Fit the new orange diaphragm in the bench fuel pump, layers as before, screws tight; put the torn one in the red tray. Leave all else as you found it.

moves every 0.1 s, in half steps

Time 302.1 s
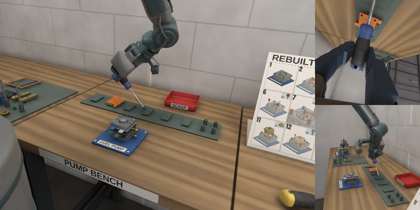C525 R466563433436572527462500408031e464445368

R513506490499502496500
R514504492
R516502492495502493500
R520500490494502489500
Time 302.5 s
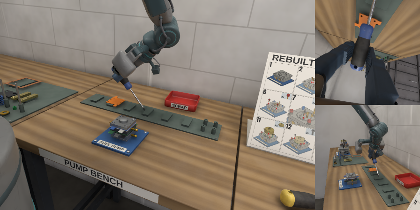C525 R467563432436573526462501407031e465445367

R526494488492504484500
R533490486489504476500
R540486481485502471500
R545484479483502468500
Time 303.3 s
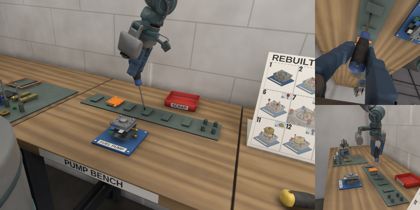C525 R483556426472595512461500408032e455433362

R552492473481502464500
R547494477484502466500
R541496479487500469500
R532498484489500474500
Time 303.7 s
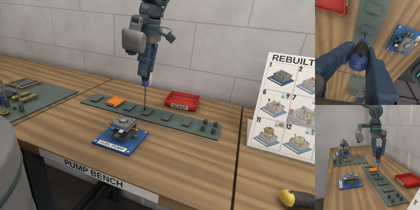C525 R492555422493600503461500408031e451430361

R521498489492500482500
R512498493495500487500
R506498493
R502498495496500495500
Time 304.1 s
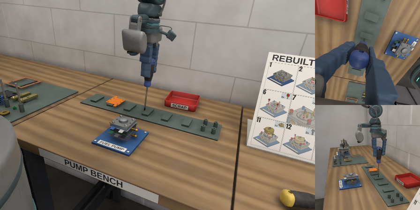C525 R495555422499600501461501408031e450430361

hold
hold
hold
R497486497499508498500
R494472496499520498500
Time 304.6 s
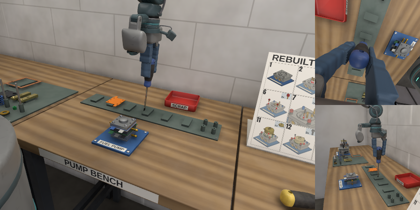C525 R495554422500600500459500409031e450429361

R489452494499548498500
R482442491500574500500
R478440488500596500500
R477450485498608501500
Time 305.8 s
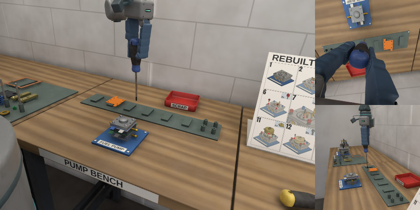C525 R485537412500600500436501576031e438417347

R490496469500616500500
R489498469500616500500
R490496469498614500500
R492498468498614500500
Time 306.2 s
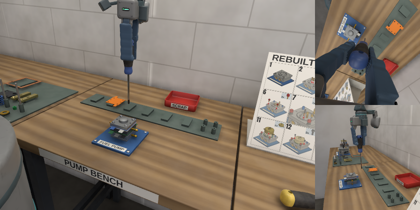C525 R483537406500600500512500599031e437415343

R493498469498614500500
R494500467500616500500
R493502466499616498500
R493502466499618499500
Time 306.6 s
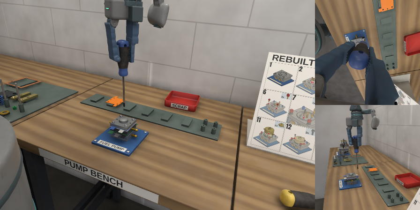C525 R482537399500600500586500551031e435413339

R494502466498616499500
R496502469500610500500
R495502475500588500500
R495500482498562500500
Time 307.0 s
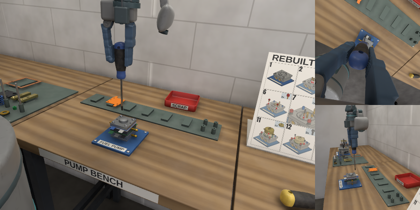C525 R481538393500600500597500478031e434412336

R496500491498534500500
hold
R497500497500502500500
hold
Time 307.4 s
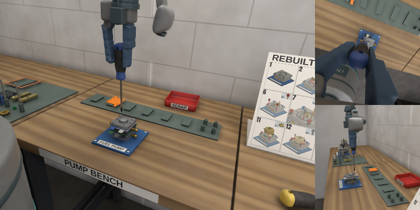C525 R481538392500600499593500463031e434412336

hold
hold
R499506498
R499512498502494499500
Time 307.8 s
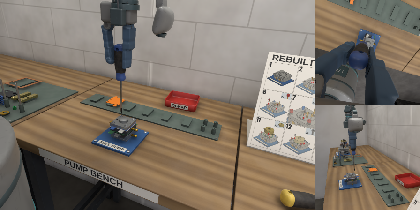C525 R481540391500600499593499464031e434412336

R501510502502452499500
R500502504503408501500
R498498507502382500500
R496496508502378500500
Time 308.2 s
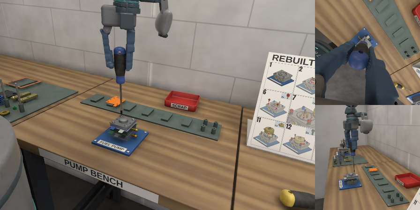C525 R481541393500600500596500527031e435412337

R493496507502378498500
R491496507503378499500
R487498505501378498500
R487496504501378499500
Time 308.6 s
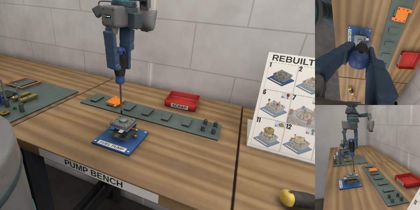C525 R480541394500600500542500591031e434412338

R487496501502378499500
R487496498502378499500
R485498495500378500500
R487498494500378500500
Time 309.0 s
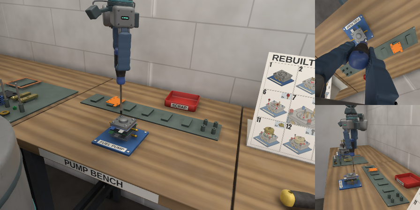C525 R477541394500600501458499591031e433412337

R490498492501376498500
R492496490501376498500
R493496487501378499500
R494498487500378500500
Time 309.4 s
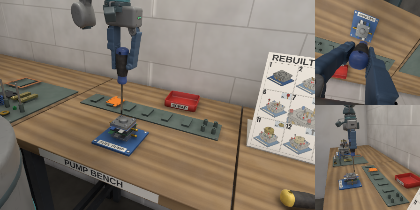C525 R476541392500600501403499526031e432411336

R497498486499378498500
R500498488500376498500
R503496488500376498500
R503496489501378498500
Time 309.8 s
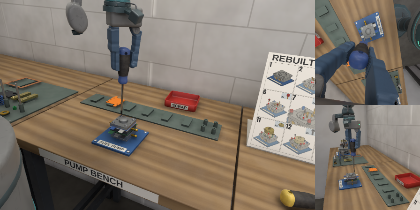C525 R476541390500600500418500442031e432411335

R506496490501378498500
R508498491501384499500
R505498494500424497500
hold
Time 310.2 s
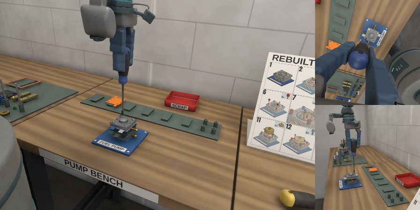C525 R478541389500600500471500404031e433411334

hold
R498496499500500500500
hold
hold
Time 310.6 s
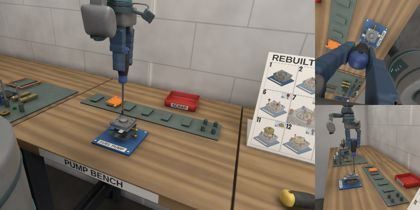C525 R478541389500600500471500404031e432411334

R498492499
R496486499500508500500
R494486502500548500500
R491492505501592502500
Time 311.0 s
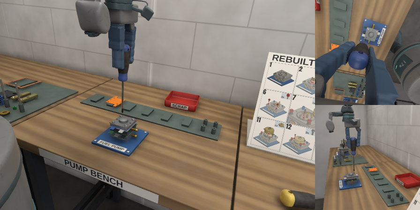C525 R477539389500600500451500413031e432410333

R491496509501616502500
R492498510500620503500
R496498510499622501500
R497498510499624502500
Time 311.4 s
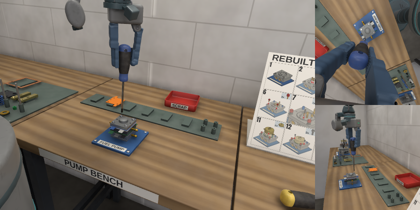C525 R476539392500600500402500480031e432411335

R499496508500622500500
R501496508500622500500
R503496508500622502500
R505498509501624502500
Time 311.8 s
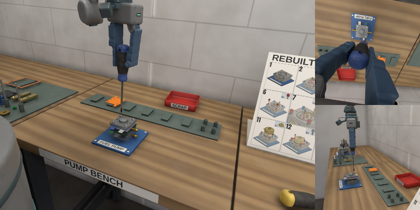C525 R477539394499600500422499562031e432411336

R508498505500624500500
R508498503500622500500
R507496500500622500500
R510496497500622500500
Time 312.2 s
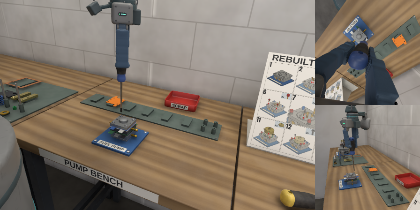C525 R479539394500600501498499600031e433412337

R509496495500624500500
R508498493500624500500
R504498493498622501500
R502498492498622501500
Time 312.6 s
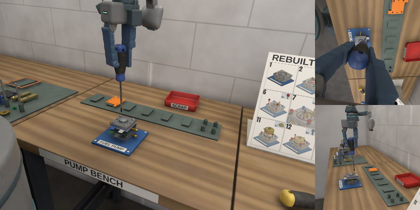C525 R481539393500600500575500566031e434412337

R502496490500622500500
R499496487500624500500
R497496488499624502500
R494498489498616502500
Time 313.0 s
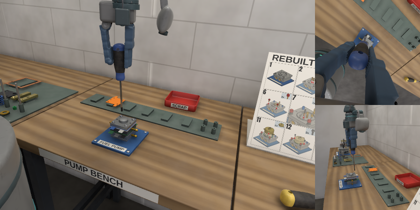C525 R481539391500600501599500484031e434412335

R496500492498574500500
R497500495500530500500
hold
hold
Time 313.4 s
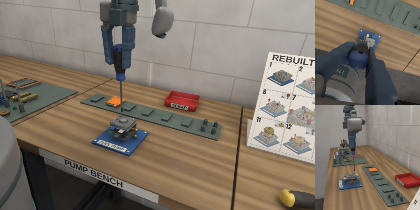C525 R481539391500600501593500462031e434411335

hold
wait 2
R499504498
R499510498500492500500
R499508503500452500500
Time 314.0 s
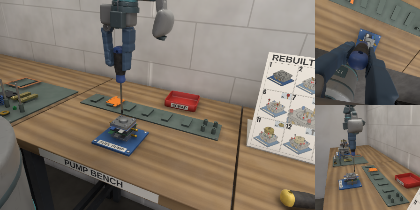C525 R481541391500600500594500467031e434412336

R501500508500408500500
R501496510502384500500
R496496508502378498500
R493496507502378498500
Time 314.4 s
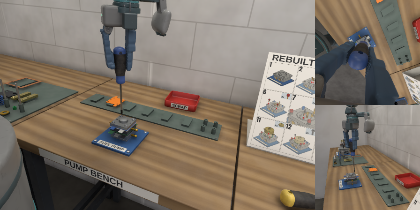C525 R481541393500600500589500546031e435412337

R491496507503378499500
R488498507500378500500
R489498505501378499500
R488498503502378499500
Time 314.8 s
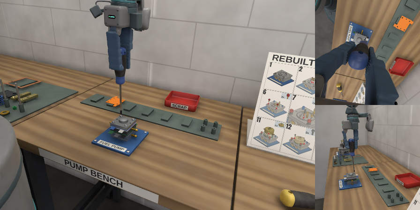C525 R479541395500600500522500598031e434412338

R487496498502378499500
R487496495500378500500
R489496495500376500500
R489498494500376500500
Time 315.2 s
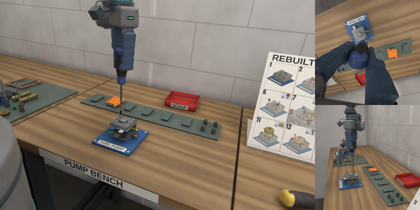C525 R477541394500600500448500586031e433412337

R489498491500378500500
R491496489501378499500
R495496489502378499500
R498498488500378500500
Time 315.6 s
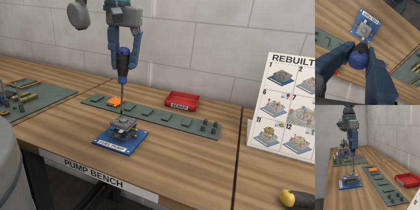C525 R476541392500600500400500505031e432411336

R498498488500376500500
R501498488500376498500
R503496488501378498500
R506496490501378498500
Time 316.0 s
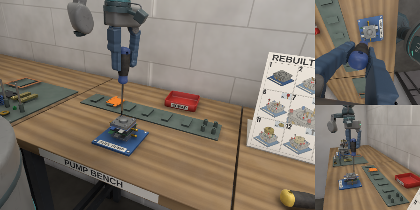C525 R477541390500600500432500427031e432411335

R507496493501384499500
R504498495502426499500
R501498497499470498500
R497498499
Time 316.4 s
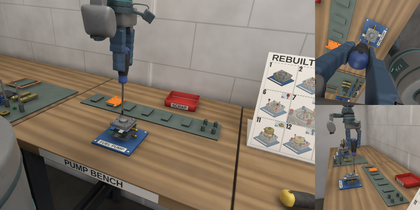C525 R478541389500600500470500404031e433411335

hold
R498496499502500499500
R498490499
R498484499501508502500
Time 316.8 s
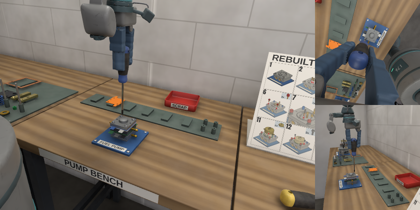C525 R478540389500600500470500405031e432411334

R494488502501546502500
R491494505500588500500
R490498507498612501500
R491496508498618501500
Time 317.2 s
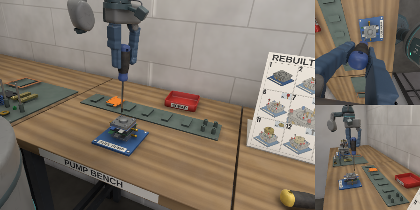C525 R476539391500600500420500439031e431411334

R495498511499618501500
R496498510500618500500
R499498510502618501500
R501496508502618500500
